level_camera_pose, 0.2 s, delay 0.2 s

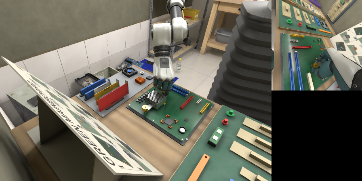R 123 412 515, 1 100 1, 7 1 -100, 6, tips 15 32 124, 15 63 126, 7 44 66, -10 40 58, -21 40 52. Base. Camera 441, 1 62 78, 100 -1 0
R531603379501600501507501400006t500500500i500500500m500500500r500500500l500500500 B500500500

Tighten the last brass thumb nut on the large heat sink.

R531603379500600501442501419000t502512497i503484495m500501497r499501499l500501499
